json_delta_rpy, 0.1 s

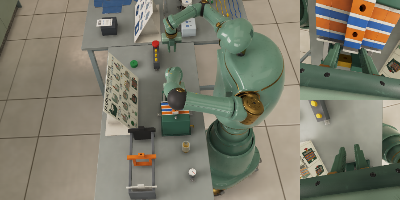R 359 -345 239, -1 -1 -100, -100 0 1, 20. L 366 -35 168, 0 1 -100, 100 -1 0, 46. Base. Camera 423 969 1584, 5 -58 -81, -100 2 -7

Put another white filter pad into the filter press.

{}
